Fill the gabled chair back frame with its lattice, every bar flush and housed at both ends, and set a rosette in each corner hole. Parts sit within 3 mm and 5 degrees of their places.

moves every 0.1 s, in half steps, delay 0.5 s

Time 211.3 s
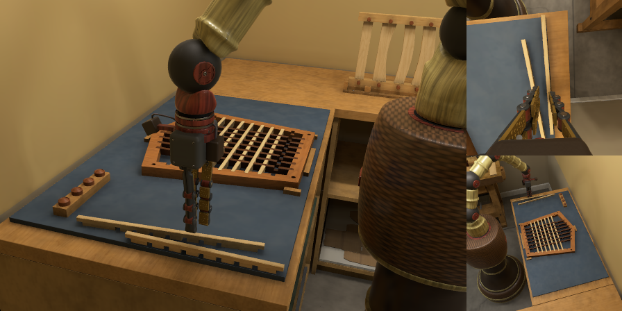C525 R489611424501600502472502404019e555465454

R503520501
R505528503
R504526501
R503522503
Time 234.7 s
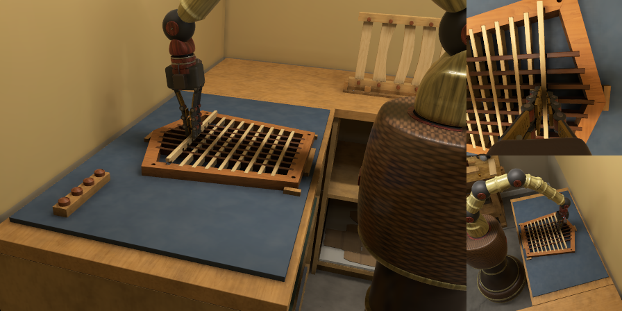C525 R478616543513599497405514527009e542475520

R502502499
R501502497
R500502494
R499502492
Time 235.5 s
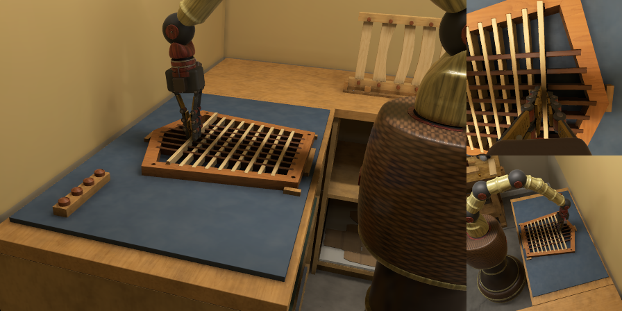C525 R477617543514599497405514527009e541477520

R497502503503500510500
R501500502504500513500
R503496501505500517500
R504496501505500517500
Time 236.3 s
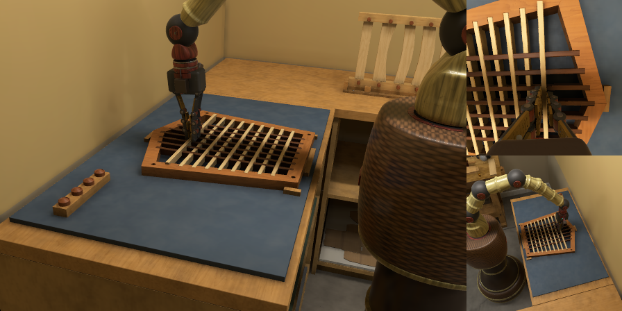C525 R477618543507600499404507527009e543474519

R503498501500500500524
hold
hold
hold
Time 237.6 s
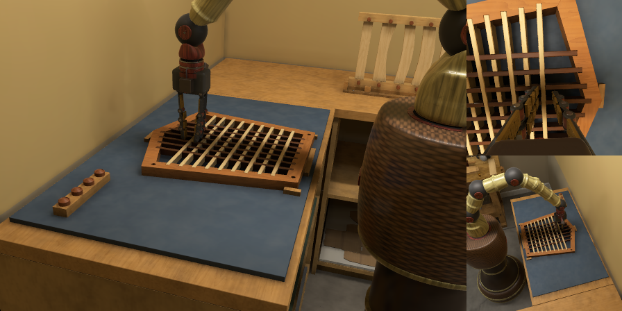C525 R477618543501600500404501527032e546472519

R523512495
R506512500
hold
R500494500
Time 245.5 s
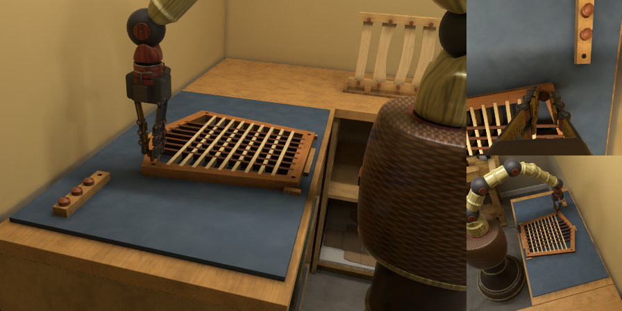C525 R457611501501600500404501526021e538474495

R503506501
R503506501
R503506501
R503508501
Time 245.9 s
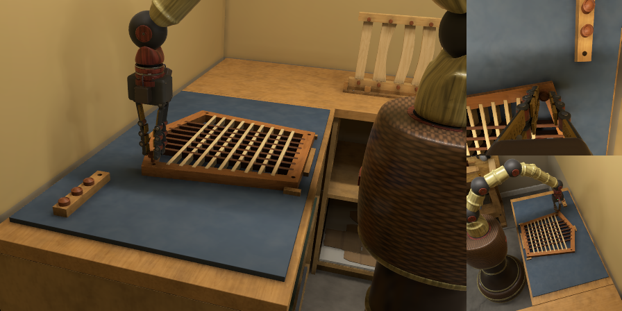C525 R457612502501600501404500526021e538474496

R503510501
R503506501
R503504501
R503504501
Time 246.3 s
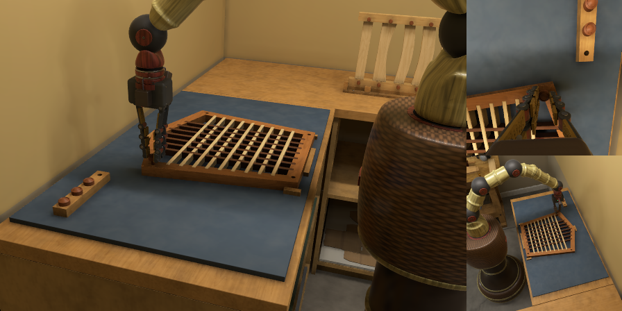C525 R457614502501600501404500526021e537476496

R503504501
hold
hold
R503498501500500500512
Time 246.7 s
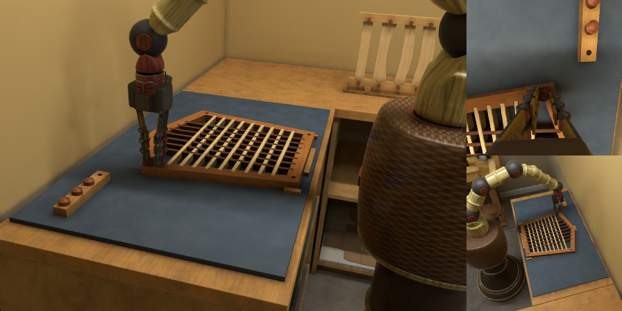C525 R457616502501600501404500526021e537477496

hold
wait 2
R503498501
hold
R503492501
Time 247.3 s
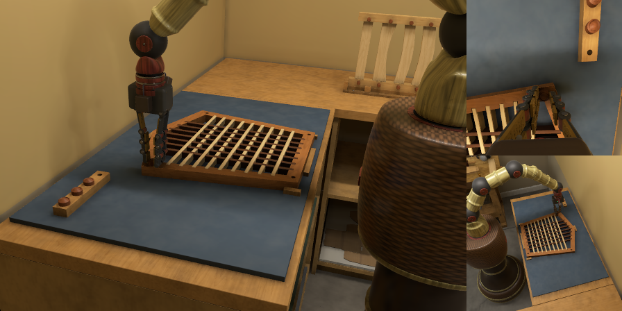C525 R457617502501600501404501526021e536477496

R503482501
R499470498
R491458490
R476456478
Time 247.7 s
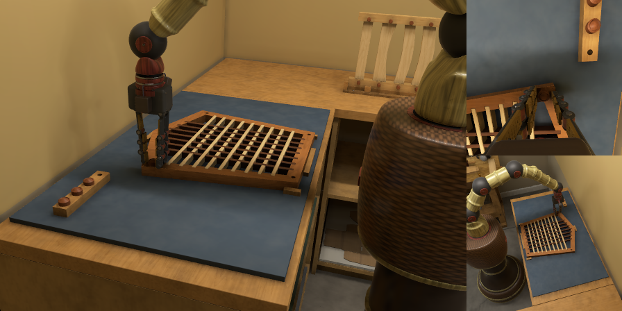C525 R457617502501600501404501526033e536477496

R451468459
R431486442
R416496432
R412498429
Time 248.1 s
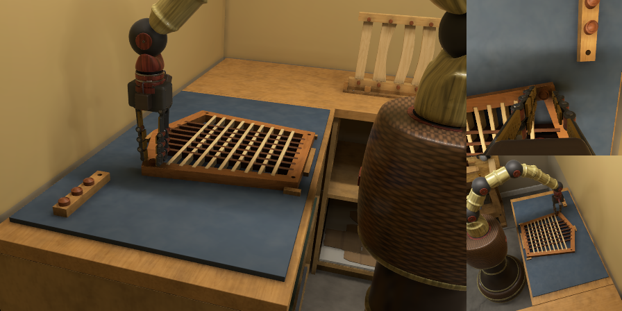C525 R457614501501600501404500526033e537475495

R416496432
R426494438
R446494454
R468496470
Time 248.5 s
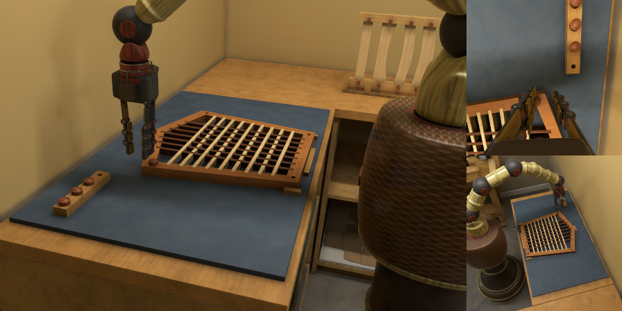C525 R446609492501600501404501526033e532482490

R488496489
hold
hold
R503496501
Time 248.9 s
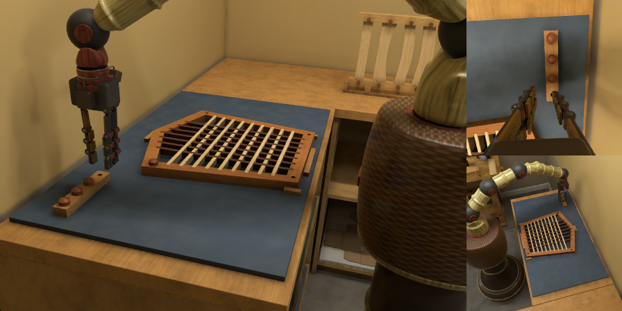C525 R429609479502600501404501526033e524495483

hold
R502506499
R503520501
R504530501
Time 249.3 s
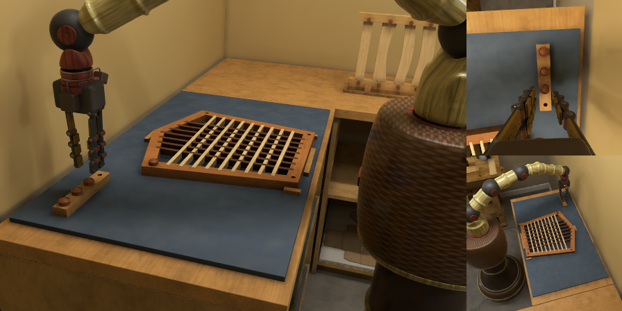C525 R426609476501600501404501526033e523497483

R503532501
R503524501
R503518501
R503510501
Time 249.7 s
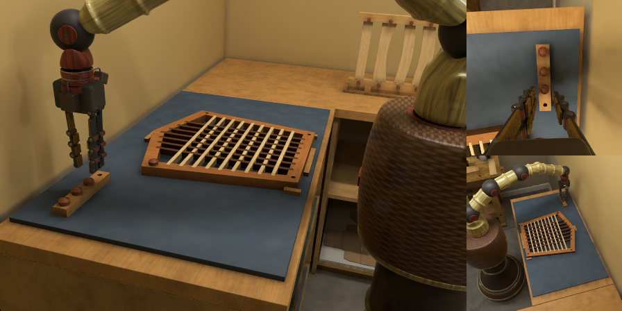C525 R426610476501600501404500526033e522499483

R504506501
R504502501
hold
R503496501
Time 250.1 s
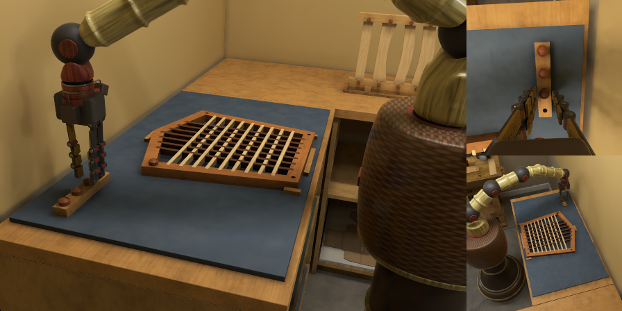C525 R426617476501600501404501526033e521503482

hold
hold
hold
hold
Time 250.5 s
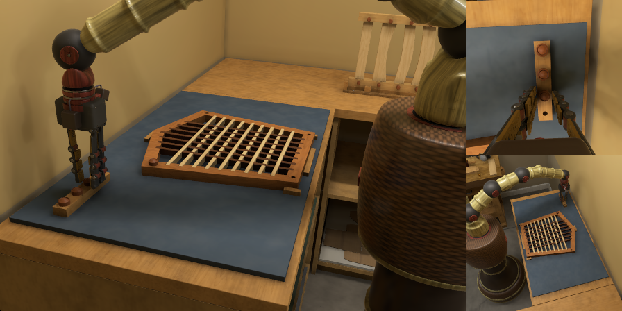C525 R426619476501600501404500526033e521504482

R504496501
hold
hold
R504496501498500501467
hold
R503496501500500500500
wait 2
R504496501
hold
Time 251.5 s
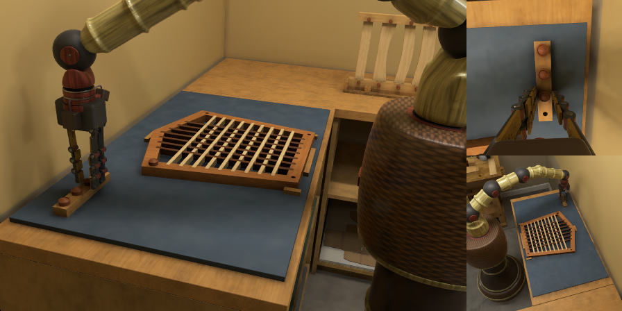C525 R426619476501600500404500526033e521503483

hold
hold
R504488501
R504476501
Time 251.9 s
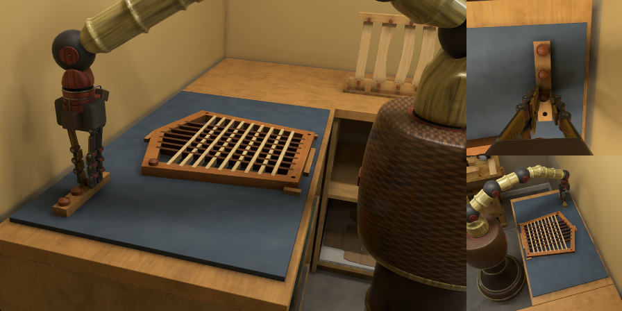C525 R425619476501600501404501526021e521504483

R511454503
R524438503
R557440507
R592456511
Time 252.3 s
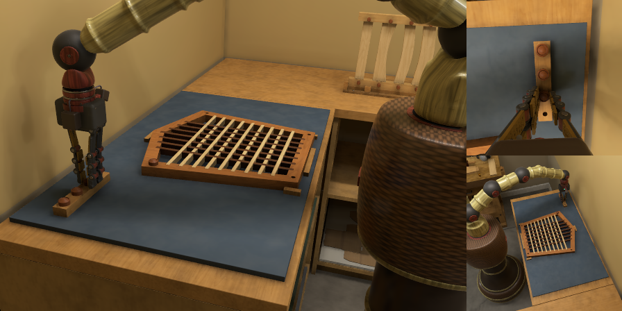C525 R425619476501600501404500526021e521503482

R623480518
R640492518
R649496520
R651498521
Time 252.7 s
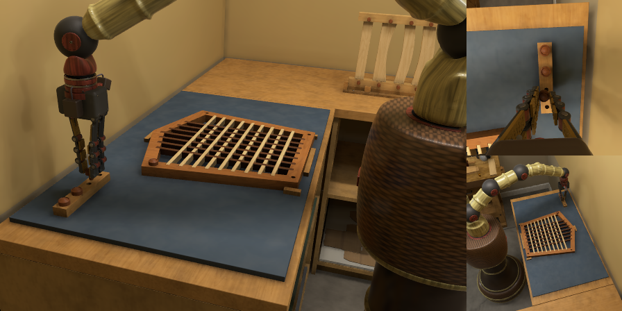C525 R430609477500600501404500526021e525492483

R651498521
R651498521
R651496521
R651496521
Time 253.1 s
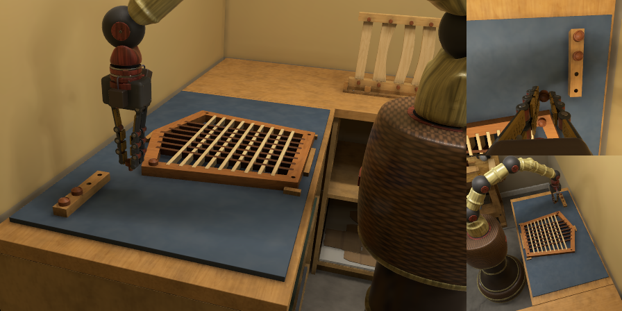C525 R456607480499600501404499526021e540471485

R651498521
R653498521
R651498519
R651498519
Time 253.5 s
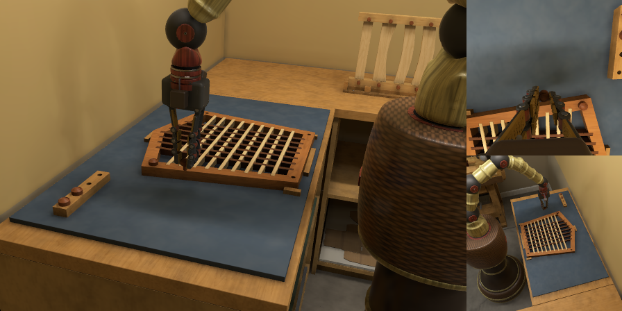C525 R487607483499600500404499526021e556457487

R638504517
R616510516
R579514511
R542510506
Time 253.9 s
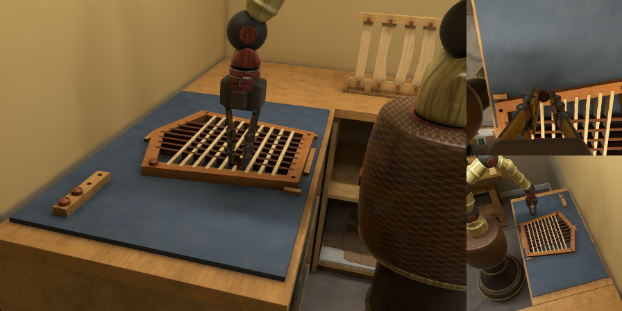C525 R517607487500600500404499526021e572448489

R516506503
hold
hold
hold
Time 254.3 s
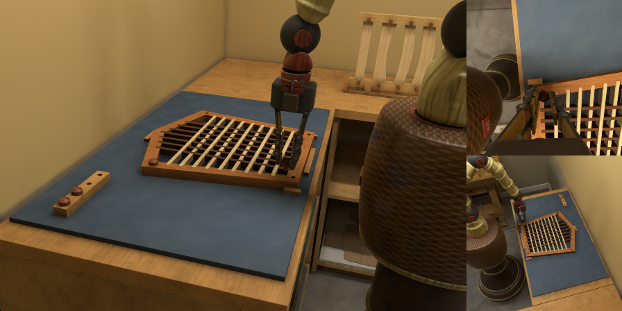C525 R540609490500600500404500526021e582444490

hold
hold
hold
R500498500
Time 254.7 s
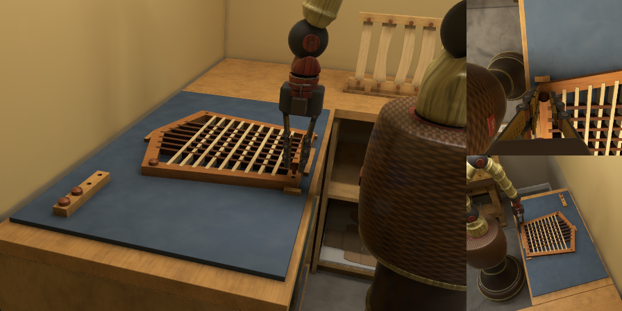C525 R542610490501600501404501526021e582444490

hold
hold
hold
R501500504
R502502508
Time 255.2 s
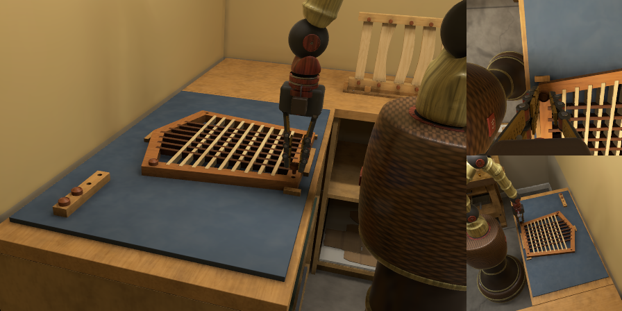C525 R542610490501600501404501526021e582444490

R503504510
R504504511
R503504510
R502504508
R503506503
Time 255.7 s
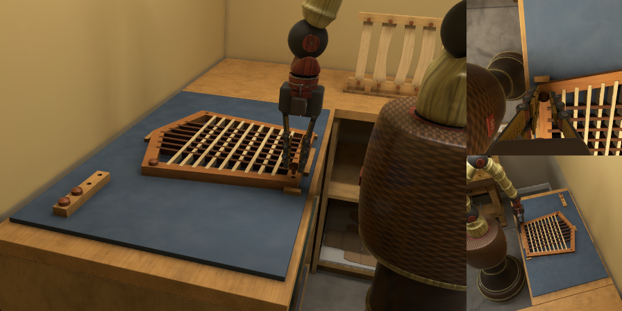C525 R542611490501600501403501526021e581445490

R503506501
R502506499
R503506501
R503508501
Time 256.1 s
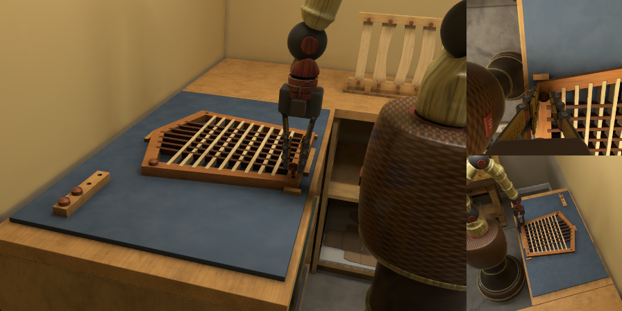C525 R542612492501600500404501526021e580446491

R503510501
R501508502
R501506502
R501506502
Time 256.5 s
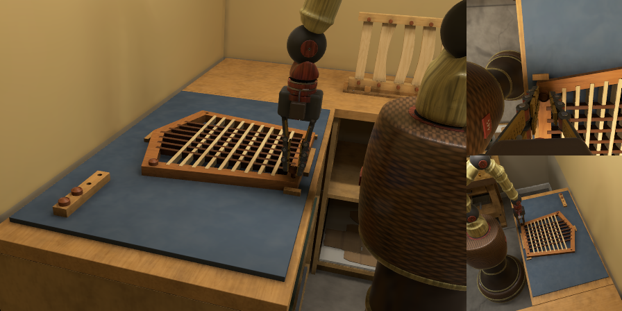C525 R542614492501600501403501526021e579447491

R500508500
R500506500
hold
R501502502
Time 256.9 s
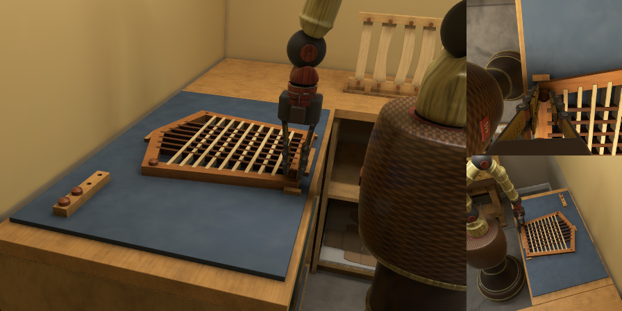C525 R542616492501600500404501526021e577448491

hold
hold
R503498501
hold
